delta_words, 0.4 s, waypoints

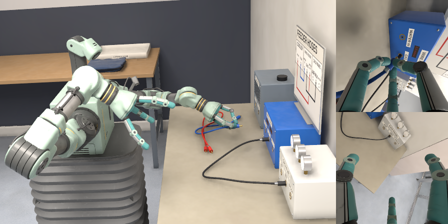R -72 530 1276, 78 62 4, 23 -23 -95, 142, tips 0 -82 147, 71 41 147, -71 41 147. L 239 789 1836, 81 47 -34, 58 -69 43, 10, tips 0 10 144, 12 -5 145, -14 -5 145. Base. Camera 880, -2 36 93, 100 6 0

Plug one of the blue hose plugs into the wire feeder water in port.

R right 0m500500500 L right 56 down 21 near 3 tipaway 0 close 10t500499499i485501492m512503494 B500500500
